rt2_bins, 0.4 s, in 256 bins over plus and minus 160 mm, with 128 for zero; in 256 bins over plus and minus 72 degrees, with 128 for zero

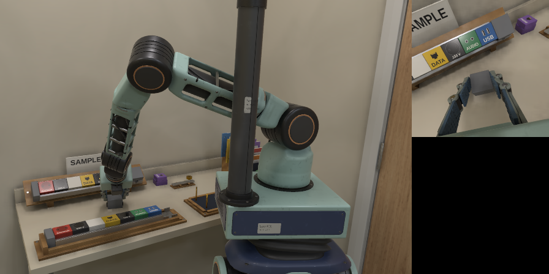R 356 483 864, 70 16 -69, 24 -97 1, 48. Base. Camera -761 278 1349, 97 -9 -23, -8 -100 4

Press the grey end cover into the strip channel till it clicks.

0 122 115 175 128 128 116 183 128 128 128
